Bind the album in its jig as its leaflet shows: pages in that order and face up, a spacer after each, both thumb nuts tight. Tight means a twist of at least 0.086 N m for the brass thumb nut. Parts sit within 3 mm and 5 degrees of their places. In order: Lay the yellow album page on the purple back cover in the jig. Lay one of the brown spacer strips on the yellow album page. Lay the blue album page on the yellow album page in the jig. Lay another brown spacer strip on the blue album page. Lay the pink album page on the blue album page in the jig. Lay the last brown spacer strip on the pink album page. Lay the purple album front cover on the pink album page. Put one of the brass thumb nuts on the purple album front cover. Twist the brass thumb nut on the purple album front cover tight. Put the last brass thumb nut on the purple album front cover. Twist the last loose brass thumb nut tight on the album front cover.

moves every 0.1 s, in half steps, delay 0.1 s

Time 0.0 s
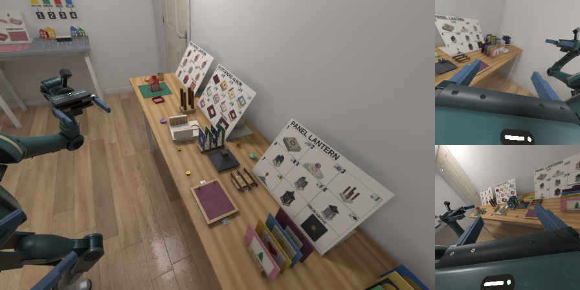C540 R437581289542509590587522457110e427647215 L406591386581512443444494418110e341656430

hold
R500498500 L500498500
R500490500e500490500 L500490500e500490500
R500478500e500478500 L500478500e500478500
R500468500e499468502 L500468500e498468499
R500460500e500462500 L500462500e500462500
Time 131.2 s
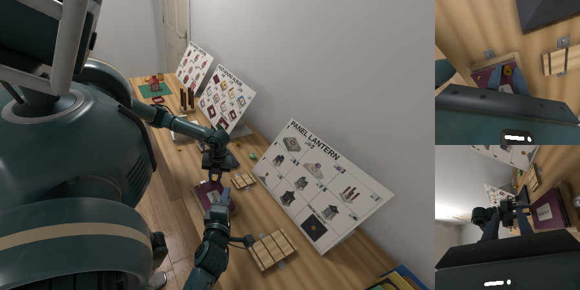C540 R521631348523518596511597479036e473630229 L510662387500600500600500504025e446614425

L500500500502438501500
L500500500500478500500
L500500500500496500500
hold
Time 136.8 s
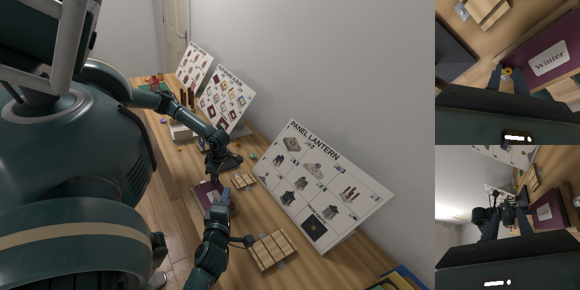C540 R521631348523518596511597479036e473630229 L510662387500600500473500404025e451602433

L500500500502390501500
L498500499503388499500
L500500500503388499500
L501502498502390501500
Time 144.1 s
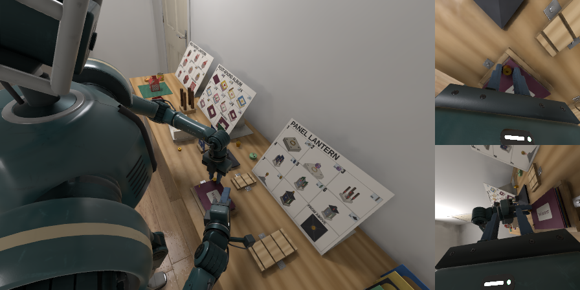C540 R521631348523518596511597479036e473630229 L510663387500600500589500454025e447610429

L500500500502390501500
L500502500503390499500
L499500497503414499500
L498500499500458500500
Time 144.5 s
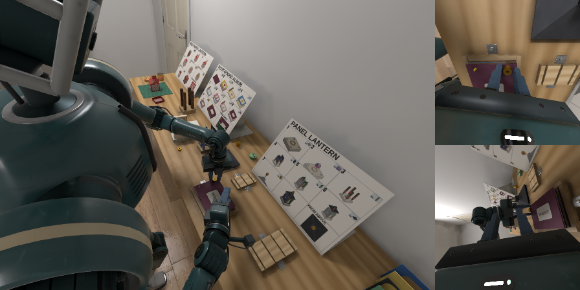C540 R521631348523518596511597479036e473630229 L510663387500600500594500534025e445616424

L500500500
hold
hold
L500500500500500500484
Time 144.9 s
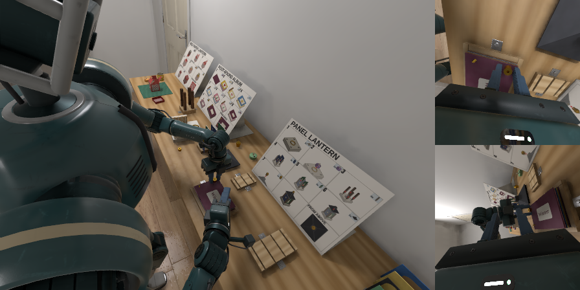C540 R521631348523518596511597479036e473630229 L510663387500600500586500551025e444618422

hold
hold
hold
L500500500500526500500
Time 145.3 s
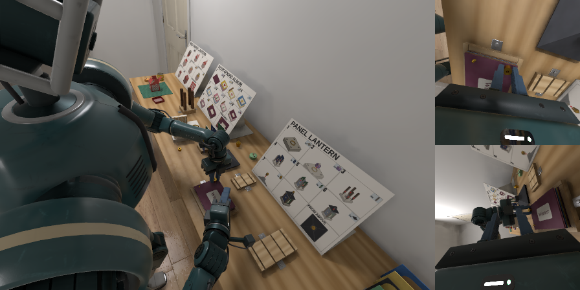C540 R521631348523518596511597479036e473630229 L510663387500600500586500551017e444617422

L500500500500570500500
L500500500499600502500
L500500500497608501500
L500500500497610501500
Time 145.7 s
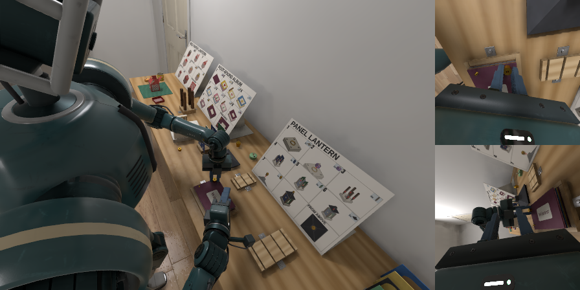C540 R521631348523518596511597479036e473630229 L510663387500600500600500499017e446614425

L500500500498612499500
L500500500498612499500
L502500501499612502500
L502500501499610502500
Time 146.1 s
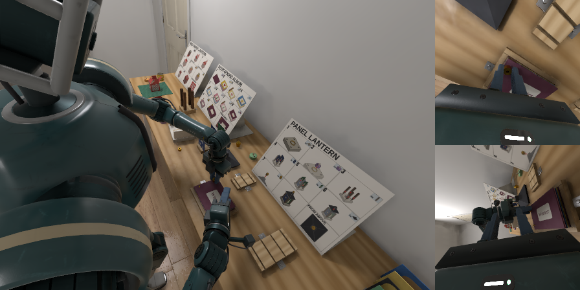C540 R521631348523518596511597479036e473630229 L510663387500600500566500425017e448608430

L500500500497610501500
L500500500498612499500
L500500500498612499500
L500500500497610501500
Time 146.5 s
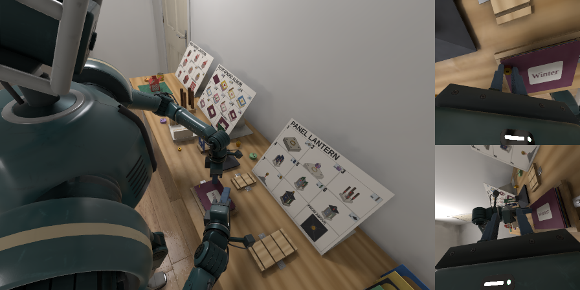C540 R521631348523518596511597479036e473630229 L510663387500600500489500401017e451603433

L500500500497612501500
L500500500497610501500
L500500500497612501500
L500500500497610501500
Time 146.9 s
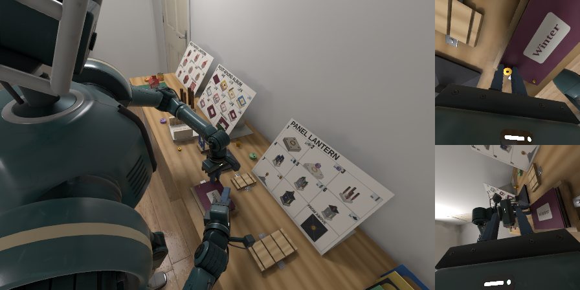C540 R521631348523518596511597479036e473630229 L510663387500600500419500442017e453598435

L500500500497610501500
L500500500499612502500
L500500500499610502500
L502500501497610501500
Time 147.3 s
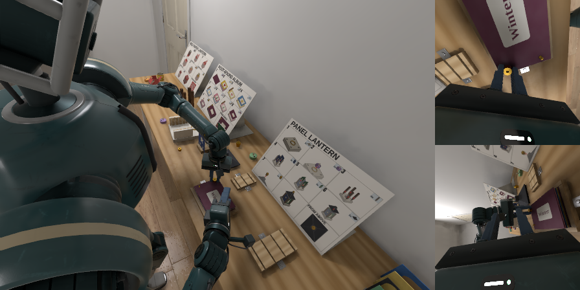C540 R521631348523518596511597479036e473630229 L510663387500600500402500521017e455594436

L501500503497610501500
L501498503500610500500
L501498503500610500500
L502498501498610499500
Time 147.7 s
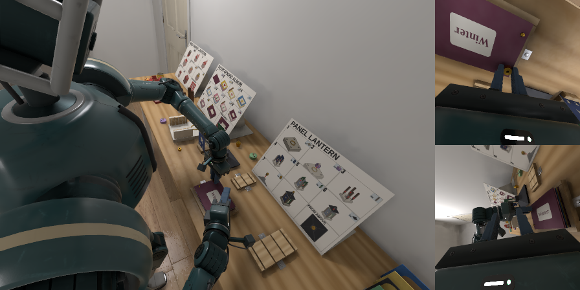C540 R521631348523518596511597479036e473630229 L510663387500600500450500587017e457590437

L502498501498610499500
L502498501500586500514e510480502
L502498501500542500508
hold
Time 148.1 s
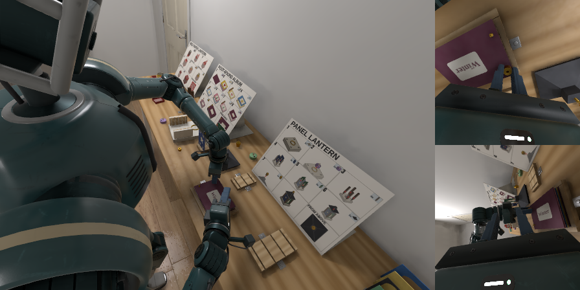C540 R521630348523518596511597479036e473630229 L511663387500600500516500599021e459586437

L498502499
L498502499500474500500
L498500499500430500500
L500500500502400501500
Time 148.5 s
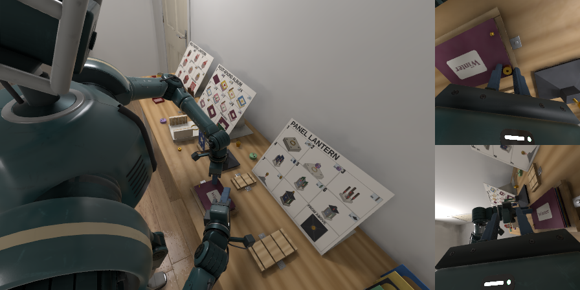C540 R521631348523518596511597479036e473630229 L510663387500600500503500600025e459586437

L500500500503392499500
L500500500503390499500
L500500500501388498500
L500502500501388498500
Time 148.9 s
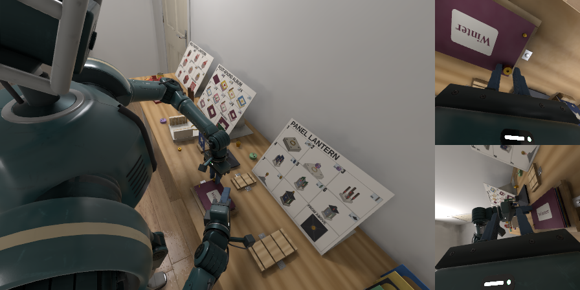C540 R521631348523518596511597479036e473630229 L510663387500600500430500571025e457590437

L498502499500390500500
L500500500502390501500
L502500501503388499500
L500500500503388499500
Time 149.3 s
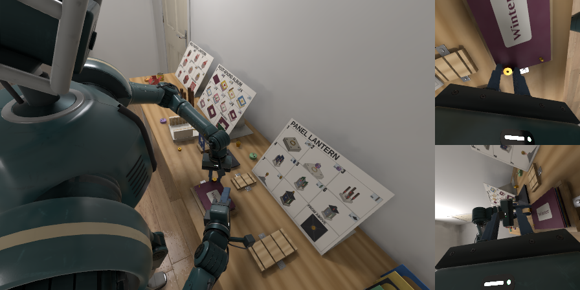C540 R521631348523518596511597479036e473630229 L510663387500600500400500496025e455594436

L498500499500388500500
L500500500500390500500
L500500500503390499500
L498500499503390499500
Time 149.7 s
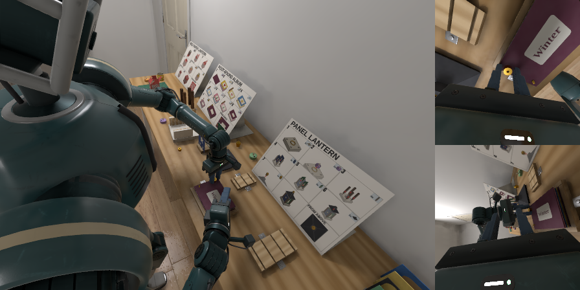C540 R521631348523518596511597479036e473630229 L510663387500600500436500423025e452599434

L499500497503388499500e494516493
L501500498502388501500
L502500501501390498500
L499502502503390499500
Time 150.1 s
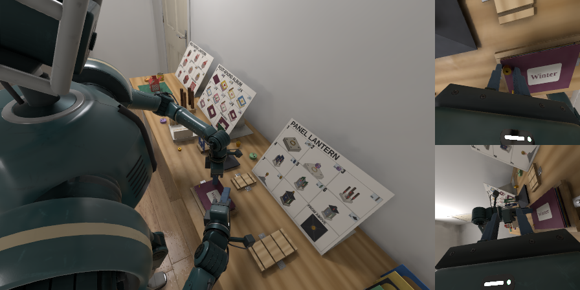C540 R521631348523518596511597479036e473630229 L511663387500600500515500401025e451603433

L498500499502390501500
L500500500502390501500
L500500500503390499500
L500500500503390499500
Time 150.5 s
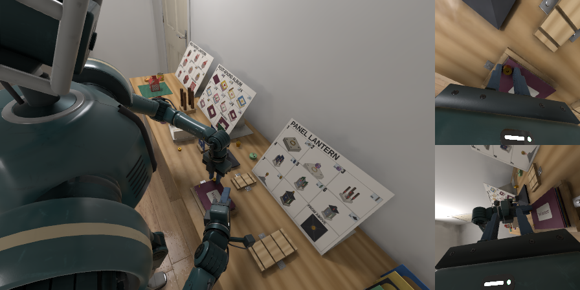C540 R521631348523518596511597479036e473630229 L510663387500600500583500445025e448608430

L501500498502390501500
L501502498502390501500
L500502500503390499500
L498500499501414498500
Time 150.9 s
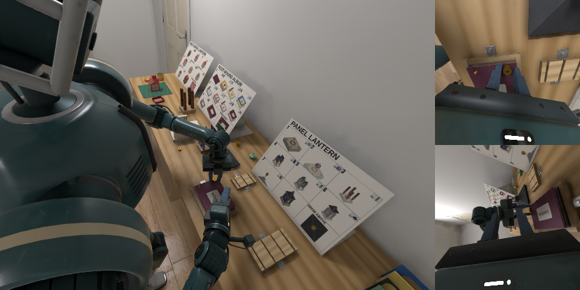C540 R521631348523518596511597479036e473630229 L511663387500600500597500524025e446614425

L498500499500458500500
L500500500
hold
hold
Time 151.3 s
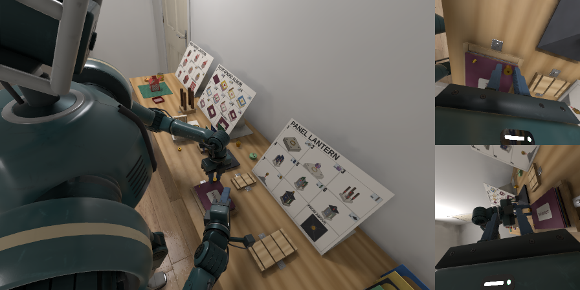C540 R521631348523518596511597479036e473630229 L510663387500600500586500551025e445617423

L500500500500500500484
hold
hold
hold
L500500500500526500500
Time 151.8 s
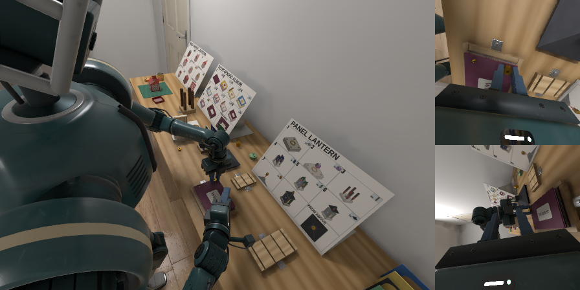C540 R521631348523518596511597479036e473630229 L510663387500600500586500551017e445617423

L500500500500570500500
L500500500498600499500
L500500500498610499500
L501500503497610501500
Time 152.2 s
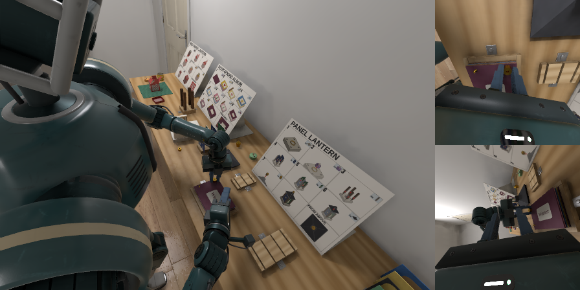C540 R521631348523518596511597479036e473630229 L510663387500600500600500510017e446613426

L501500503497610501500
L500500500498612499500
L500500500500612500500
L500500500499610502500
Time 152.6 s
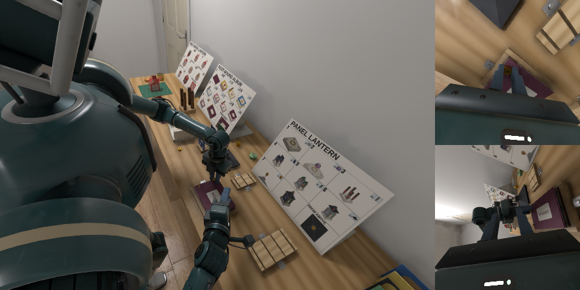C540 R521631348523518596511597479036e473630229 L510663387500600500574500432017e448607430

L500500500497608501500
L502500501497610501500
L502500501498612499500
L502500501498610499500
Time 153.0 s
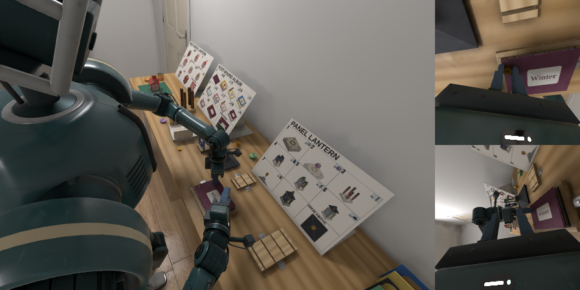C540 R521631348523518596511597479036e473630229 L510663387500600500500500400017e451602433

L502500501498610499500
L502500501497610501500
L502500501497610501500
L500500500497610501500
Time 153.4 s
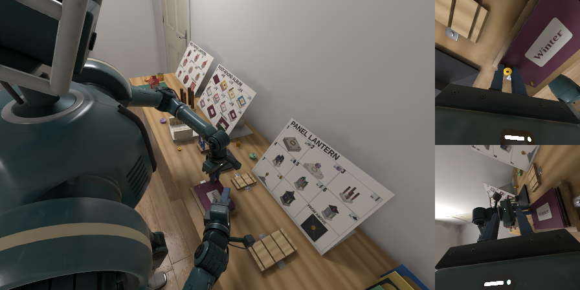C540 R521631348523518596511597479036e473630229 L510663387500600500426500433017e453598435

L500500500498612499500
L500500500498612499500
L500498500499610502500
L502498501499586502500
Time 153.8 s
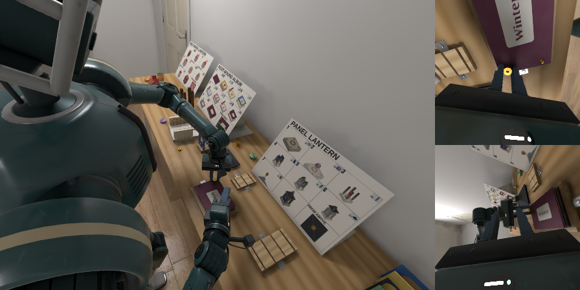C540 R521631348523518596511597479036e473630229 L510663387501600500400501510017e455593436

L500500500499542502500
L500500500500512500500
hold
hold
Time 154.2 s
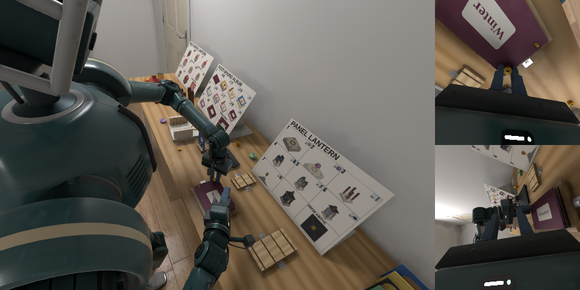C540 R521631348523518596511597479036e473630229 L510663387500600500412500547017e456592436

L500498500500500500514
L500498500500500500509
L500500500
hold
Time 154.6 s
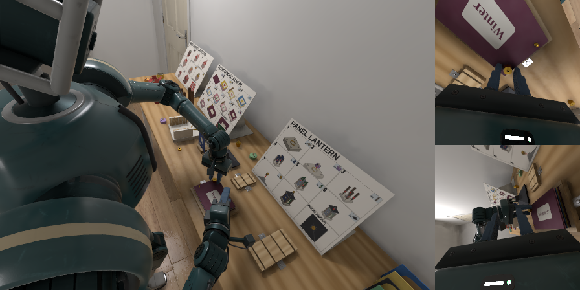C540 R521631348523518596511597479036e473630229 L510663387500600500412500548026e456591437

hold
hold
L500500500500500500484
hold
hold
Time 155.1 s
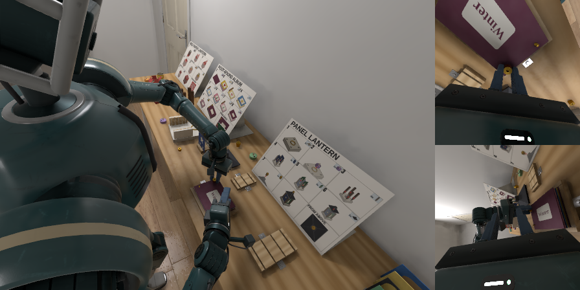C540 R521631348523518596511597479036e473630229 L510663387500600500412500548017e456592436

hold
L500500500500516500500
L500500500500548500500
L500500500499554502500
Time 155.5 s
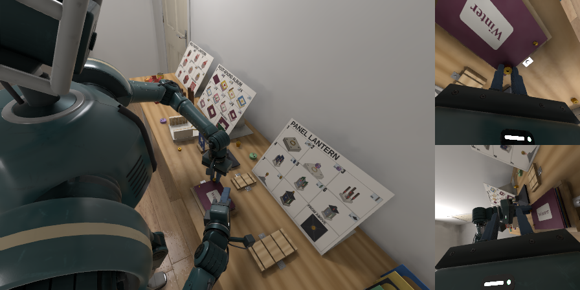C540 R521631348523518596511597479036e473630229 L510663387500600500417500556016e456591437

L500500500499530502500
hold
hold
L500500500500534500500
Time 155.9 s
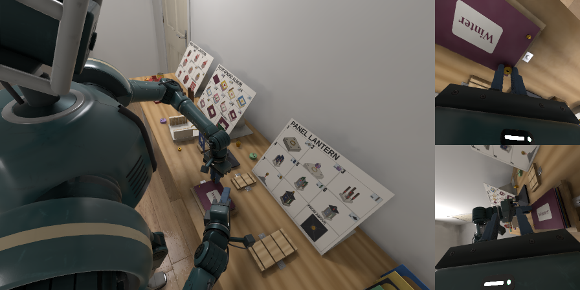C540 R521631348523518596511597479036e473630229 L511663387500600500430500571016e457590437

L500500500500562500500
L498500499500546500500
hold
L497500501
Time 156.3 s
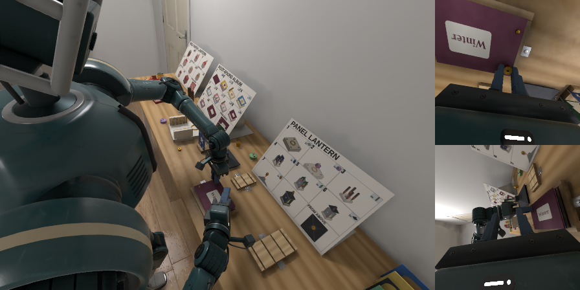C540 R521631348523518596511597479036e473630229 L511663387500600500453500588016e458589437

hold
L499500502499502502514
L499500502499502502509
hold
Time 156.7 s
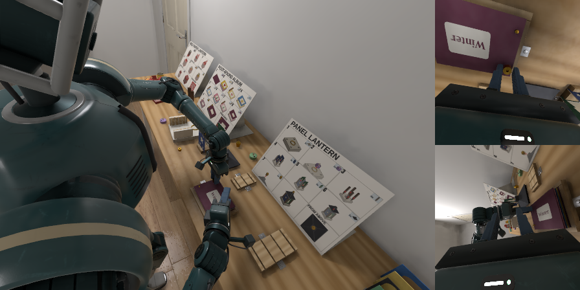C540 R521631348523518596511597479036e473630229 L510663387500600500454500589026e458589437

hold
hold
hold
L501488498
L501476498501500498511
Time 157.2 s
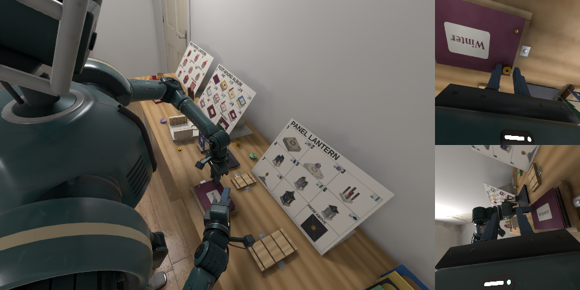C540 R521631348523518596511597479036e473630229 L510663387499600500454500589025e458589437

L500472500
L498474504500494500500
L491474509502466501500
L483478518504434500500
